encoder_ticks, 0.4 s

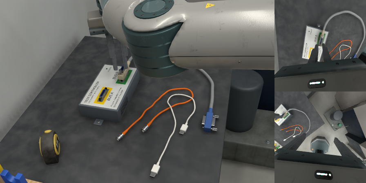R joints 106 -3 -86 57 -79 101 -119, 672 88 388, 0 0 -100, 0 -100 0, 128. L joints 76 46 -76 61 80 -88 -7, 724 472 109, 0 -1 -100, -37 -93 1, 18. Torso joints 743. Camera 47 727 622, 69 -31 -65, -47 -88 -8
3251,2018,1075,2696,1151,3202,697,128,2910,2567,1184,2743,2954,1044,1963,18,743

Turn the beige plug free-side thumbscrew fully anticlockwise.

3250,2019,1075,2696,1151,3202,697,128,2908,2575,1167,2750,2962,1061,1298,18,744
